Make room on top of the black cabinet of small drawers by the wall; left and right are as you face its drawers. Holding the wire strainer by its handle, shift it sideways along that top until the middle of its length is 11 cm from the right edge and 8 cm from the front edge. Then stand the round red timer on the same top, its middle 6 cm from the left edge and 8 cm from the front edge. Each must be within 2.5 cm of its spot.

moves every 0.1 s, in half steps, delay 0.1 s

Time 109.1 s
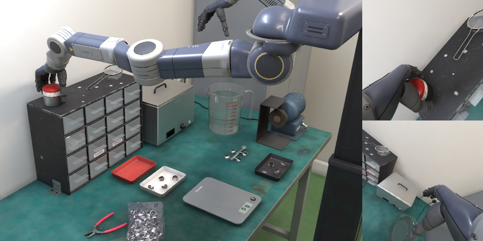C527 R533615669500600500416500554096t515488623i521606624m504606625r487607622l472604602e619608659 L405647579499600500564500424066t515494625i521413625m504413625r487412622l472410609e485594514

L506474495i500496500
L505446496
L506428495499500498500
L515424493
L527432486
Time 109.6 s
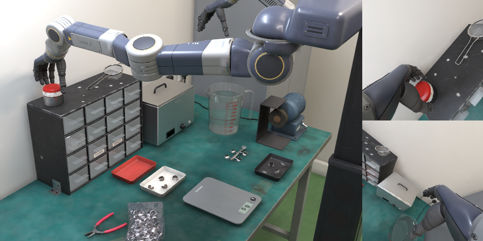C527 R532615669500600500416500554096t515488623i521606624m504606625r487607622l472604602e619608659 L405636578500600500564500424076t515498625i521408625m504408625r487408622l472406607e484589512

L543450470
L557468459e498500409
L573480450e503500402
L581482447e511500403
L579486451e515502418
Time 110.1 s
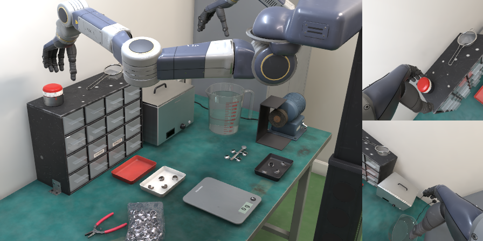C527 R532615669500600500416500554096t515488623i521606624m504606625r487607622l472604602e619608659 L418624570499600500565500424076t515498625i521408625m504408625r487408622l472406607e483587491

L571488457e518502431
L557488466
L543492473
L529496482
L517496489
